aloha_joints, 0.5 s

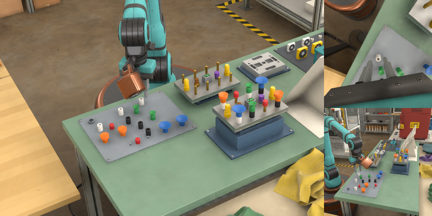R joints 9 -2 108 0 74 14, 622 -88 48, 0 0 -100, 39 92 0, 30. Camera 2078 -114 1068, -80 5 -60, 11 99 -6
[0.157, -0.031, 1.881, 0.004, 1.293, 0.244, 0.28]

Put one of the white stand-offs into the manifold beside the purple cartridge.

[0.154, -0.023, 1.919, 0.004, 1.247, 0.246, 0.28]
